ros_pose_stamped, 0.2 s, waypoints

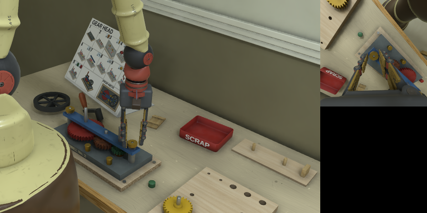R 447 -80 127, -1 0 -100, -63 78 0, 38. Base. Camera -412 -665 823, 76 44 -48, 54 -84 8
pose: {position: {x: 0.4466, y: -0.0802, z: 0.1274}, orientation: {x: 0.333, y: -0.943, z: -0.002, w: 0.003}}
gripper: {position: 0.0376}
base: {forward: 0.0000, left: 0.0000, turn_left: 0.000}

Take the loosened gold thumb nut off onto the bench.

pose: {position: {x: 0.4465, y: -0.0795, z: 0.1270}, orientation: {x: 0.077, y: -0.997, z: -0.002, w: 0.002}}
base: {forward: 0.0003, left: -0.0001, turn_left: 0.000}
